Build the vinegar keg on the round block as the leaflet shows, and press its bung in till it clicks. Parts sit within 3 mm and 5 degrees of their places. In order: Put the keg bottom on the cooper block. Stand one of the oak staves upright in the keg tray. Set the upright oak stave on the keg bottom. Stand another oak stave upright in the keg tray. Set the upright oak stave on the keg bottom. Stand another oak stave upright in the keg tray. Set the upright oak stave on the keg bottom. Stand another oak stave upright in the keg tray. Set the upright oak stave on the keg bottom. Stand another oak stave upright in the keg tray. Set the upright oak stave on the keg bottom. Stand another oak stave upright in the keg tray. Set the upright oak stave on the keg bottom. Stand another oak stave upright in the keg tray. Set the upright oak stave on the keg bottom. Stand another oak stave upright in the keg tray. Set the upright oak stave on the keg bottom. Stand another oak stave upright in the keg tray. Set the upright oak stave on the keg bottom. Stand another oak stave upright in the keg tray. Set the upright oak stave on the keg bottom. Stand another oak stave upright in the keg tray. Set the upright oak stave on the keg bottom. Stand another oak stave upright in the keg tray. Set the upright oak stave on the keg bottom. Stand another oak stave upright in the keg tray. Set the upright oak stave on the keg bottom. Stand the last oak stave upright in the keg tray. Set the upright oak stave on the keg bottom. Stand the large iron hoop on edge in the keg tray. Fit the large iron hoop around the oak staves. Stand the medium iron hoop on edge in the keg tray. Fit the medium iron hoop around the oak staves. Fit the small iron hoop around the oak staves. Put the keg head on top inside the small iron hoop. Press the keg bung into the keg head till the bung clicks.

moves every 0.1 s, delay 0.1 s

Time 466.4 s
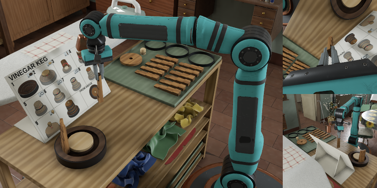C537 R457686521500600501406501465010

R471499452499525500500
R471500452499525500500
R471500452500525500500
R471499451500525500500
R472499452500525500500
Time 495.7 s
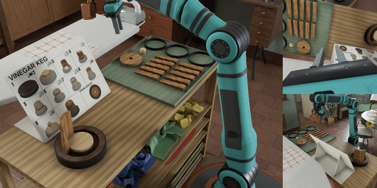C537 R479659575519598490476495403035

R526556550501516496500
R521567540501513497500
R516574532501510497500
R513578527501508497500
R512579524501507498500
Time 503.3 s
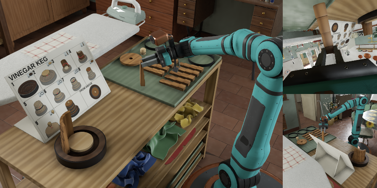C537 R501700572405528485516500401025

hold
hold
hold
R501502500
R501505500
R501505500
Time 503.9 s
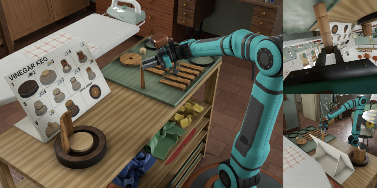C537 R501702572405528484516500401025

R501503499500500500523
hold
hold
R500499499
hold
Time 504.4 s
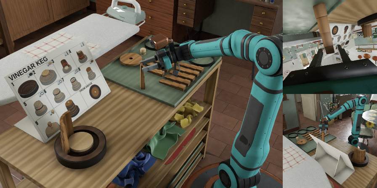C537 R501703572405528484516500401048

hold
R500499499497506495500
R500500500493513489500
R500500499488521481500
R501501499484527476500
R501501500483529475500
R501500500483529475500
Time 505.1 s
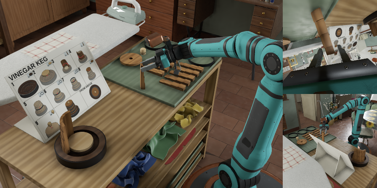C537 R501704572410543497497487401048

R501500501485528476500
R501499501485527477500
R501498501486527478500
R501499501486527478500
R501499500485527477500
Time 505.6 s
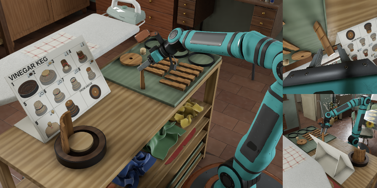C537 R501705572432572514454473416048

R501500500484528476500
R501500500483530474500
R501500500482533472500
R501500500481533471500
R501500499482532473500
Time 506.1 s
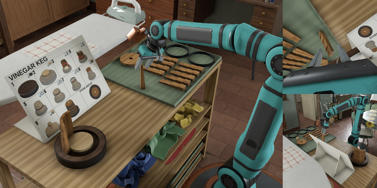C537 R501705572466593515418478448048

R502499499485526477500
R502499498489519483500
R502499498493511489500
R501499498496505495460
R501499499498502498460
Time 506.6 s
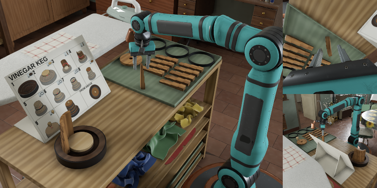C537 R501705572498600502402499482048

R500499499499501500466
R500499500500500500500
hold
hold
R501499499
hold
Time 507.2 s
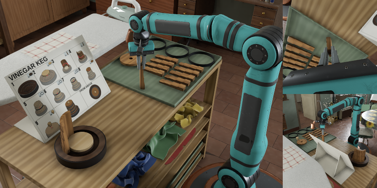C537 R501705572500600500401500483010

hold
hold
R501486499
R500471499
R498453495500498500500
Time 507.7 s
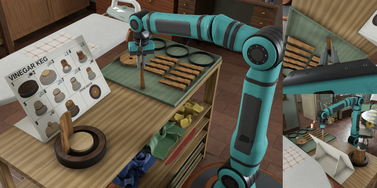C537 R501704572500600500401500483010

R494445490500494500500
R487453479500487500500
R480467470500481500500
R475483462500477500500
R473492460499475500500
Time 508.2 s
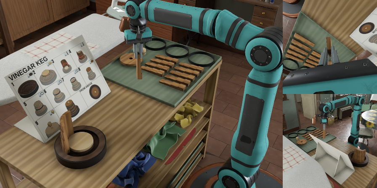C537 R497687566500600501405500469010

R473497459499475500500
R473499459499474500500
R473500459500474500500
R473500459500474501500
R473499459500475501500
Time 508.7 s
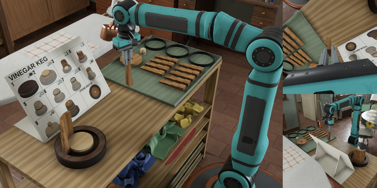C537 R485686549501600501422501437010

R473499459499475501500
R472499459499475500500
R472500459499475500500
R473500460499474500500
R473500460499474500500
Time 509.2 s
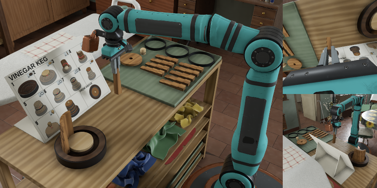C537 R474686533500600501449501414010

R473500460500474501500
R473499459500475501500
R473499459500475501500
R473499459499475500500
R473500460499475500500
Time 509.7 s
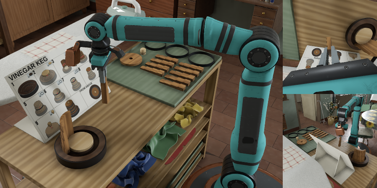C537 R462686517500600501483501401010

R473500460499475500500
R474499460499475500500
R474500460499475500500
R474501461500476500500
R474504463500479501500
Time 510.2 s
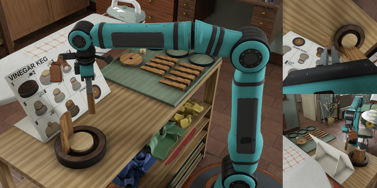C537 R450687501500600500519500402010

R476508467500485500500
R479511472499491500500
R482513477499495500500
R485514482
R491509488
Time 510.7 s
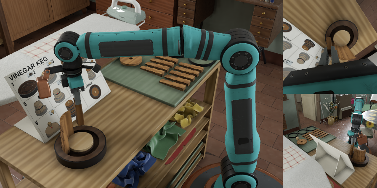C537 R441691488501600500536500407010

hold
hold
hold
R501499500
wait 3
R502498501
hold
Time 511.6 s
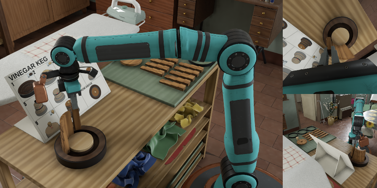C537 R439693486500600500536500407010

hold
R502499501
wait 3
R501499499
R500501499
R499503498
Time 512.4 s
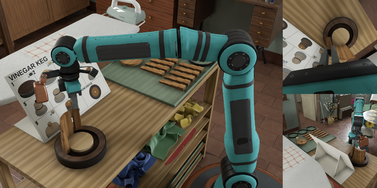C537 R439693486500600500536500407010

R499505498
R499505497
R499505497
R499505498
R499506499
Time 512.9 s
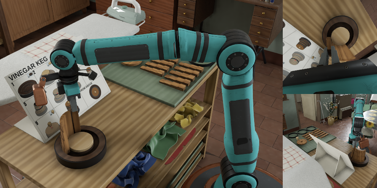C537 R438696485500600500536500407010

R500506499
R500506499
R501505499
R501506500
R501506500
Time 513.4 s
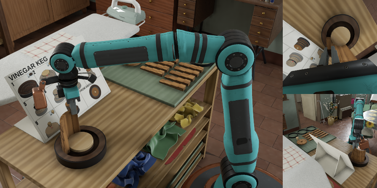C537 R437699485500600500536500407010

R502506500
R502505500
R502503500
hold
hold
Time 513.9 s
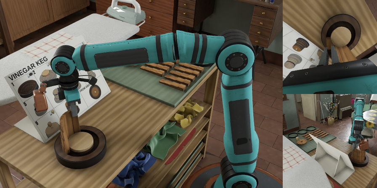C537 R438701485500600500536500407010

R501499500500500500500
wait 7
R501498500500500500515
R501498500500500500511
hold
hold
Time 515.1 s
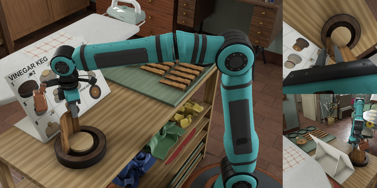C537 R437701485500600500536500407021

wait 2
R502488501
R502476502
R507466508500502500500
R515466516500505499500
R528480531500509498500
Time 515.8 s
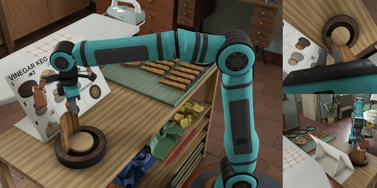C537 R438695485500600500536500407021

R540497544499512496514
R548511554499515495500
R552516559499516495500
R553519560500516495500
R554519560500516495500
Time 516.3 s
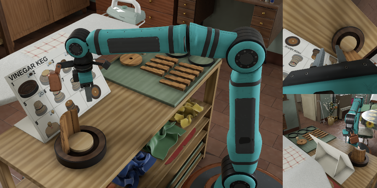C537 R452694502505600498520497402035

R553519560500516495500
R553519560500517495500
R553519560500517495500
R553519560501517495500
R554519560501516495500
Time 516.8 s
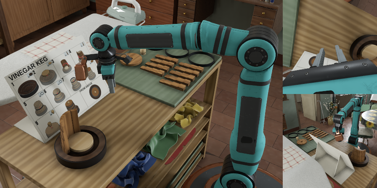C537 R474702526511599495496496400035

R553520560500516495500
R553520561500516494500
R553520561500516494500
R553519560501516494500
R553519560501516495500
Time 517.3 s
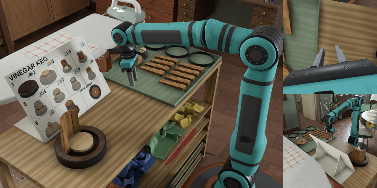C537 R495710551516598491473496404035

R553519560500517495500
R552519559500516495500
R549518555500515495500
R543516549501513495500
R534512538501510496500
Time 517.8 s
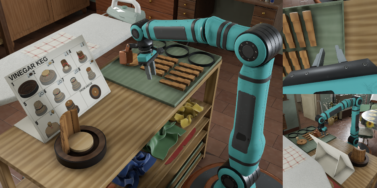C537 R516718574520597486452497412035

R524509527501507497500
R515505516501504498500
R508502509
R504500504500501499500
hold
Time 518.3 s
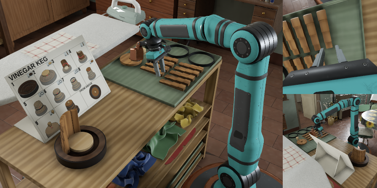C537 R526722585522596484443500418035

hold
hold
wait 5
R500499498
hold
hold
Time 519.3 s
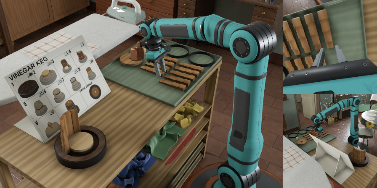C537 R526722586523596484443500418035

R500499499
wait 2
R504507497
R507514496
R507520495
R505521496
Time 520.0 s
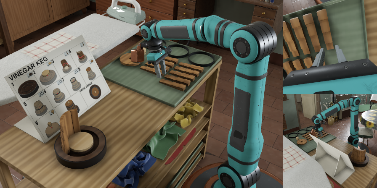C537 R527725585523596484443500418035

R503521498
R502519498
R501512499
hold
R500501499
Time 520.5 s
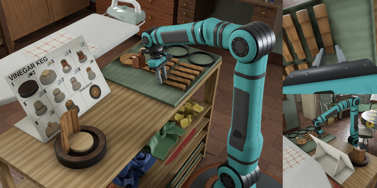C537 R528733584523596484443500418035

hold
R500499499500499500479
hold
R501499499
hold
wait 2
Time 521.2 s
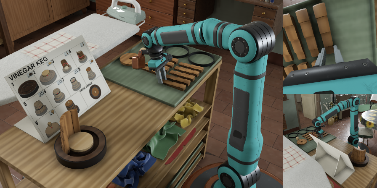C537 R528733584523596484443500418025

R500486499
R499472499501500501500
R496456499501499503500
R491449499502498506500
R483452498503496511500
R476459497504494517500
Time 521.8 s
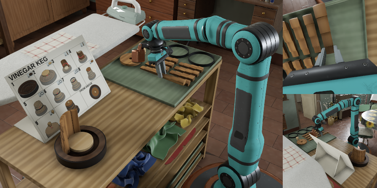C537 R527722584520597485444499417025

R471469496504492521500
R470474496504491523500
R471477495505491524500
R472478495505491524500
R474478495505491524500
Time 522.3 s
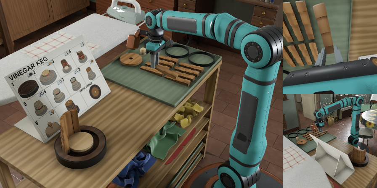C537 R516709583495600492455490411025

R476479495505491524500
R478480495505491524500
R480480495505492524500
R481482495505492524500
R483483494505492523500
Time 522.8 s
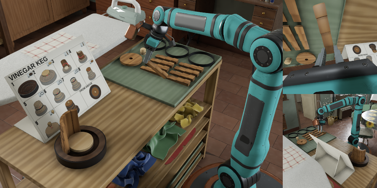C537 R506701582464593496471485406025

R485484494505491523500
R486484495505491523500
R487485495505491524500
R488486496505491524500
R490489496505491524500
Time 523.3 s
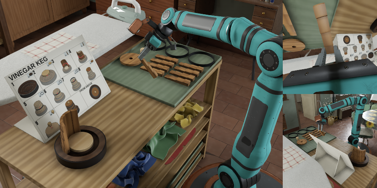C537 R499694580436577496488485402025

R491490496505491524500
R492491496505492523500
R492492496505492523500
R493495497505491523500
R494500498505491523500
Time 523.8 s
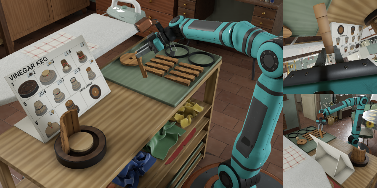C537 R495691578415553492504491400025

R495511499504492521500
R496522499503494517500
R498529498502496511500
R499530498
R500521498
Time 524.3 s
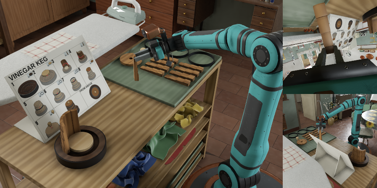C537 R493696578405529485516499401025

hold
hold
hold
hold
R500503499
R501506499
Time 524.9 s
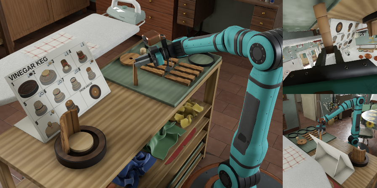C537 R493702578405528484516500401025

hold
R501503499500500500523
hold
hold
hold
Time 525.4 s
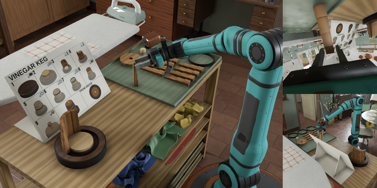C537 R493704578405528484516500401048

hold
hold
R500499500497506495500
R500499500493512489500
R500500499487521481500
R500500499484527476500
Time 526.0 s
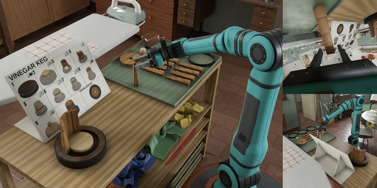C537 R493704578406531488512496401048

R500500499483530475500
R501500500484529475500
R501499501484528477500
R501499501485527477500
R501499501486527478500
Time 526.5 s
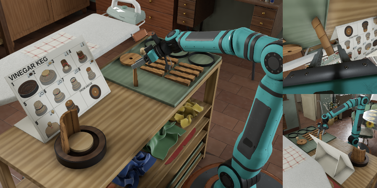C537 R493705578421561509470476408048

R501499500486527478500
R501499500485527477500
R501500500484528476500
R502500500483530474500
R502500500481533472500
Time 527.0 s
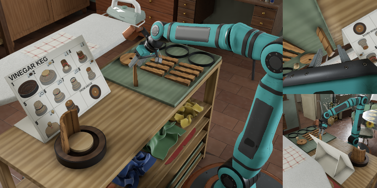C537 R493705578450585517432473432048

R502500500481533471500
R501499499482531472500
R501499499485526477500
R501499498489519483500
R502499498493512489500
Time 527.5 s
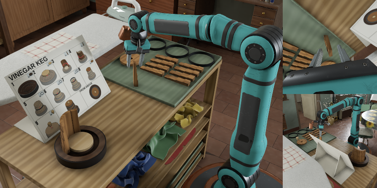C537 R493705578490599506404492473048

R501499499496506494460
R501499499498502498460
R500499499499500500462
R501499499
hold
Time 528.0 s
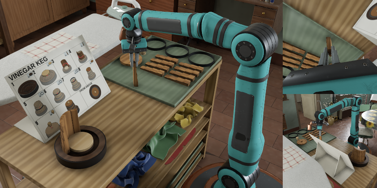C537 R493705578500600500401500484010

hold
R501487499
R500473498
R499455495500498500500
R496446490500496500500
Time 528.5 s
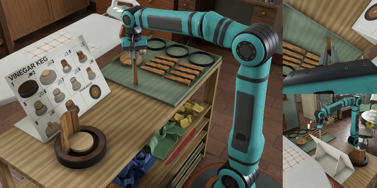C537 R493701578500600500401500484010

R490452476500489500500
R484466462500483500500
R479481450500478500500
R477492446500477500500
R476497444500476500500
